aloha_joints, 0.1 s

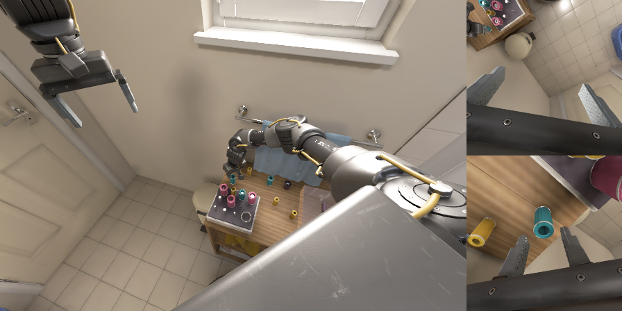R joints 64 26 -105 58 -47 -11 118, 596 -292 84, 17 1 -99, -6 100 0, 47. L joints 131 0 -118 73 -78 47 158, 557 65 625, 0 0 -100, 0 100 0, 110. Torso joints 874. Base. Camera 119 -37 866, 58 -31 -76, -47 -88 0
[2.291, -0.006, -2.064, 1.268, -1.354, 0.829, 2.752, 1.00, 1.120, 0.452, -1.824, 1.008, -0.825, -0.197, 2.058, 0.43, 0.874, 0.000, 0.000, 0.000]

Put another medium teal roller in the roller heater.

[2.291, -0.006, -2.064, 1.267, -1.354, 0.829, 2.751, 1.00, 1.084, 0.416, -1.830, 0.919, -0.787, -0.171, 2.019, 0.43, 0.874, 0.000, 0.000, 0.000]
